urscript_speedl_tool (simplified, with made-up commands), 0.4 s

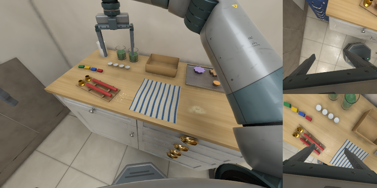R -116 265 515, 0 100 0, 100 0 10, 128. L -598 344 245, 0 100 0, 99 0 10, 128. Base. Head -6 49. Camera 608, 0 75 66, 100 0 0

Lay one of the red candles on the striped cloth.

right: speedl(in_tool([-0.007, -0.047, 0.028, 0.00, -0.01, 0.69]), a=5)
right: rq_move(38)
left: speedl(in_tool([0.045, 0.106, 0.001, 0.00, 0.00, -0.63]), a=5)
left: rq_move(78)
set_base([0.000, 0.000, 0.000])
set_head([0.00, 0.00])
